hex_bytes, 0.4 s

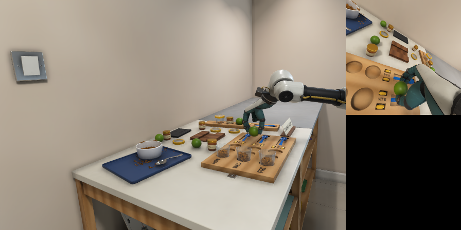R 317 249 863, -1 100 1, -54 -1 84, 34, tips 15 20 124, 24 70 125, 6 69 125, -10 41 57, -22 42 51. Base. Camera 316, -1 18 98, 100 7 0

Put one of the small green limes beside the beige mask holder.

AF25938708137EE9D8CC78008008008008008008008008007F58137F1800800800800800800
